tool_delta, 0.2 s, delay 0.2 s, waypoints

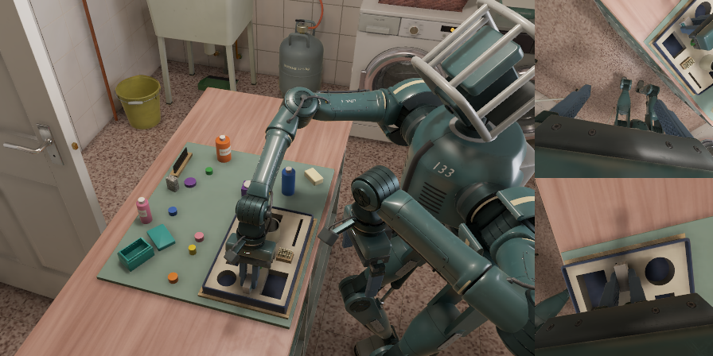R -51 971 678, -6 97 -23, -96 0 28, 17. L 173 746 557, 0 100 0, -24 0 97, 110. Base. Camera 1024, 0 68 73, 100 1 0

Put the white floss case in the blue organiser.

R500500500500500500512 L500500500 B500500500
